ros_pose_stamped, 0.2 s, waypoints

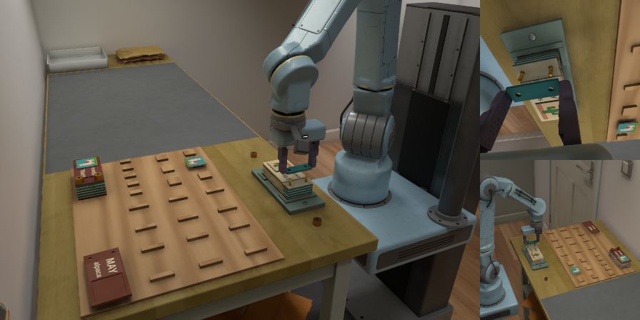R 355 113 864, 1 0 -100, 100 1 1, 58. Camera 714 749 1247, -34 -83 -45, -92 38 -1
pose: {position: {x: 0.3547, y: 0.1125, z: 0.8639}, orientation: {x: 0.705, y: 0.709, z: 0.003, w: 0.001}}
gripper: {position: 0.0575}

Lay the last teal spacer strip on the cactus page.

pose: {position: {x: 0.3546, y: 0.1147, z: 0.8619}, orientation: {x: 0.705, y: 0.709, z: 0.003, w: 0.001}}
gripper: {position: 0.0537}
